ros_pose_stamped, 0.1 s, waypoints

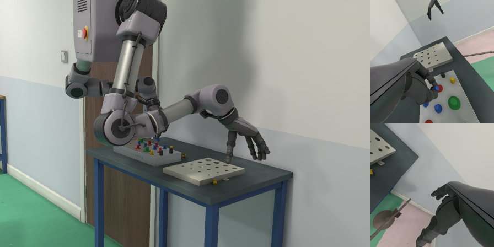R 335 -329 158, 1 -19 -98, 100 8 -1, 96, tips 15 -12 123, 26 105 124, 5 106 125, -16 106 122, -40 102 103. L 307 294 103, -18 -8 -98, -45 90 1, 0, tips 13 -35 124, 21 -55 126, 5 -45 63, -12 -43 56, -28 -40 51. Base. Camera -417 -1373 500, 45 87 -18, 89 -46 3
right_pose: {position: {x: 0.3351, y: -0.3288, z: 0.1584}, orientation: {x: 0.673, y: 0.733, z: -0.066, w: 0.066}}
right_gripper: {position: 0.0960}
right_thumb: {thumb_x: 0.0150, thumb_y: -0.0121, thumb_z: 0.1231}
right_index: {index_x: 0.0259, index_y: 0.1054, index_z: 0.1244}
right_middle: {middle_x: 0.0050, middle_y: 0.1063, middle_z: 0.1253}
right_ring: {ring_x: -0.0161, ring_y: 0.1062, ring_z: 0.1217}
right_little: {little_x: -0.0397, little_y: 0.1020, little_z: 0.1032}
left_pose: {position: {x: 0.3075, y: 0.2941, z: 0.1030}, orientation: {x: 0.228, y: -0.969, z: 0.017, w: 0.097}}
left_gripper: {position: 0.0000}
left_thumb: {thumb_x: 0.0131, thumb_y: -0.0350, thumb_z: 0.1242}
left_index: {index_x: 0.0211, index_y: -0.0552, index_z: 0.1257}
left_middle: {middle_x: 0.0050, middle_y: -0.0449, middle_z: 0.0629}
left_ring: {ring_x: -0.0118, ring_y: -0.0431, ring_z: 0.0562}
left_little: {little_x: -0.0278, little_y: -0.0403, little_z: 0.0510}
base: {forward: 0.0000, left: 0.0000, turn_left: 0.000}

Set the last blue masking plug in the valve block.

right_pose: {position: {x: 0.3352, y: -0.3285, z: 0.1575}, orientation: {x: 0.673, y: 0.733, z: -0.067, w: 0.067}}
left_pose: {position: {x: 0.2672, y: 0.3531, z: 0.1025}, orientation: {x: 0.417, y: -0.873, z: 0.062, w: 0.247}}
left_thumb: {thumb_x: 0.0158, thumb_y: -0.0452, thumb_z: 0.1212}
left_index: {index_x: 0.0202, index_y: -0.0452, index_z: 0.1218}
left_middle: {middle_x: 0.0050, middle_y: -0.0449, middle_z: 0.0631}
left_ring: {ring_x: -0.0116, ring_y: -0.0426, ring_z: 0.0566}
left_little: {little_x: -0.0276, little_y: -0.0404, little_z: 0.0509}
base: {forward: -0.0002, left: 0.0004, turn_left: 0.000}
